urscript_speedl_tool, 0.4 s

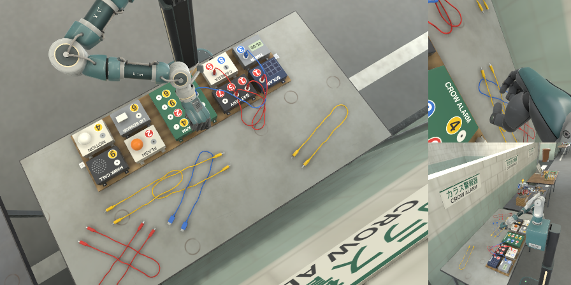R -68 1050 326, -25 93 -28, 79 3 -61, 11, tips 17 28 106, 18 65 108, 6 44 75, -10 40 66, -22 39 59. Base. Camera 1187, 0 97 24, 100 0 0

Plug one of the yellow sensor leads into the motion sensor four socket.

speedl(in_tool([0.004, 0.131, 0.074, 0.13, 0.69, 0.72]), a=5)
rq_move(225)
set_thumb([0.000, 0.000, 0.000])
set_index([0.000, 0.000, 0.000])
set_middle([0.000, 0.000, 0.000])
set_ring([0.000, 0.000, 0.000])
set_little([0.000, 0.000, 0.000])
set_base([0.000, 0.000, 0.000])
